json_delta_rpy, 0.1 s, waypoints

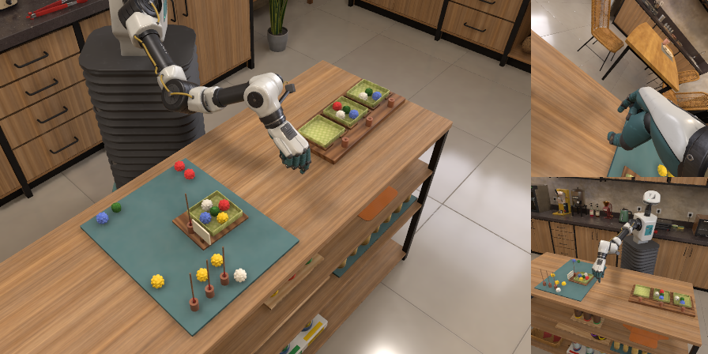R 511 -683 146, 0 0 -100, 76 -65 0, 28, tips 15 17 125, 15 76 125, 6 44 74, -10 40 66, -21 39 59. Base. Camera 413 -1676 1095, 1 71 -71, 100 -2 0

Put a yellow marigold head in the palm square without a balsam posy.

{"arm": {"position": {"x": -0.6, "y": -0.7, "z": -0.4}, "rotation": {"roll": 0.0, "pitch": -0.1, "yaw": 0.0}, "grip": 0.30, "thumb": {"thumb_x": 0.1, "thumb_y": -0.4, "thumb_z": 0.0}, "index": {"index_x": 0.0, "index_y": -0.3, "index_z": 0.0}, "middle": {"middle_x": 0.0, "middle_y": 0.0, "middle_z": 0.1}, "ring": {"ring_x": 0.0, "ring_y": -0.1, "ring_z": -0.6}, "little": {"little_x": 0.7, "little_y": -0.8, "little_z": -0.7}}, "base": {"forward": -11.8, "left": -37.2, "turn_left": -5.5}}
